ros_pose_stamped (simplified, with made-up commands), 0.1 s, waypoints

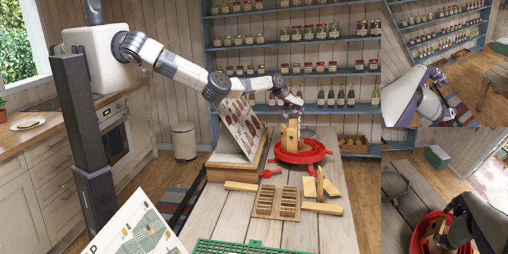R 684 -532 209, 10 10 -99, 76 -65 0, 31, tips 15 15 124, 14 78 126, 6 44 67, -10 41 59, -22 41 53. L 521 316 421, 20 -46 -86, -97 -20 -12, 53, tips 15 -13 124, 24 -81 126, 7 -81 125, -10 -40 66, -21 -39 60. Base. Camera -675 -1285 744, 64 69 -34, 71 -70 -11
right_pose: {position: {x: 0.6843, y: -0.5321, z: 0.2087}, orientation: {x: -0.906, y: -0.417, z: -0.065, w: 0.027}}
right_gripper: {position: 0.0313}
right_thumb: {thumb_x: 0.0147, thumb_y: 0.0146, thumb_z: 0.1243}
right_index: {index_x: 0.0143, index_y: 0.0779, index_z: 0.1256}
right_middle: {middle_x: 0.0063, middle_y: 0.0438, middle_z: 0.0668}
right_ring: {ring_x: -0.0104, ring_y: 0.0413, ring_z: 0.0589}
right_little: {little_x: -0.0222, little_y: 0.0412, little_z: 0.0533}
left_pose: {position: {x: 0.5207, y: 0.3165, z: 0.4210}, orientation: {x: 0.740, y: -0.620, z: 0.234, w: 0.116}}
left_gripper: {position: 0.0530}
left_thumb: {thumb_x: 0.0152, thumb_y: -0.0127, thumb_z: 0.1244}
left_index: {index_x: 0.0238, index_y: -0.0805, index_z: 0.1255}
left_middle: {middle_x: 0.0065, middle_y: -0.0808, middle_z: 0.1252}
left_ring: {ring_x: -0.0096, ring_y: -0.0404, ring_z: 0.0661}
left_little: {little_x: -0.0214, little_y: -0.0389, little_z: 0.0598}
base: {forward: 0.0000, left: 0.0000, turn_left: 0.000}

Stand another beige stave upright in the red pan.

right_pose: {position: {x: 0.6772, y: -0.5391, z: 0.2523}, orientation: {x: -0.907, y: -0.417, z: -0.061, w: 0.027}}
right_gripper: {position: 0.0372}
right_thumb: {thumb_x: 0.0147, thumb_y: 0.0108, thumb_z: 0.1243}
right_index: {index_x: 0.0143, index_y: 0.0828, index_z: 0.1256}
right_middle: {middle_x: 0.0063, middle_y: 0.0438, middle_z: 0.0738}
right_ring: {ring_x: -0.0094, ring_y: 0.0392, ring_z: 0.0637}
right_little: {little_x: -0.0211, little_y: 0.0389, little_z: 0.0582}
left_pose: {position: {x: 0.5199, y: 0.3165, z: 0.4208}, orientation: {x: 0.738, y: -0.620, z: 0.238, w: 0.119}}
left_gripper: {position: 0.0539}
left_thumb: {thumb_x: 0.0144, thumb_y: -0.0125, thumb_z: 0.1244}
left_index: {index_x: 0.0238, index_y: -0.0807, index_z: 0.1255}
left_middle: {middle_x: 0.0065, middle_y: -0.0812, middle_z: 0.1252}
left_ring: {ring_x: -0.0097, ring_y: -0.0405, ring_z: 0.0656}
left_little: {little_x: -0.0216, little_y: -0.0388, little_z: 0.0594}
base: {forward: 0.0001, left: 0.0001, turn_left: 0.000}
